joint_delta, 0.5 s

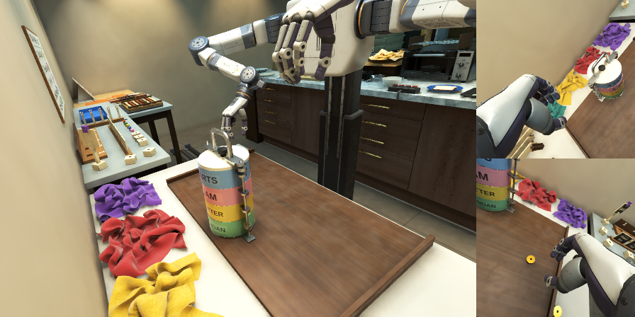R joints 79 49 -116 135 19 -80 121, 418 -149 148, 6 15 -99, 97 -25 2, 37, tips 15 21 124, 23 72 126, 6 72 126, -10 40 66, -21 39 59. L joints 87 56 -67 85 87 -72 -2, 639 302 421, 4 -1 -100, -86 51 -3, 36, tips 15 -21 124, 22 -72 125, 4 -72 125, -12 -73 122, -28 -74 110. Torso joints 800. Base. Camera 1019 556 488, -58 -69 -43, -73 68 -10

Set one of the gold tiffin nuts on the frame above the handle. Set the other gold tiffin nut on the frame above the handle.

R325650430484217614616500t500500500i500500499m500500500r500500500l499500501 L499500500501500501500501t500500500i500500500m500500500r500501500l500501500 T501 B500500500
